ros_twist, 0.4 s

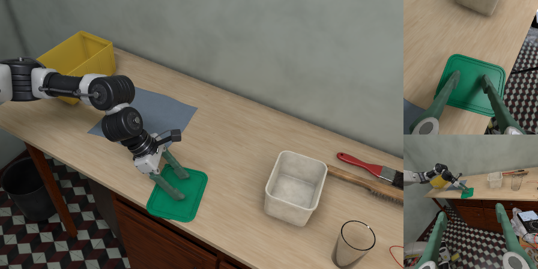R 517 -241 272, 29 88 -38, 93 -36 -12, 124. L 642 289 22, 49 -20 -85, -38 -92 0, 55. Camera 539 -327 874, 18 67 -72, 97 -24 1

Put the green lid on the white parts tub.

right_twist: {linear: {x: 0.000, y: 0.000, z: 0.000}, angular: {x: 0.00, y: 0.00, z: 0.00}}
right_gripper: {position: 0.124}
left_twist: {linear: {x: -0.049, y: -0.042, z: 0.002}, angular: {x: 0.00, y: -0.02, z: 0.56}}
left_gripper: {position: 0.056}
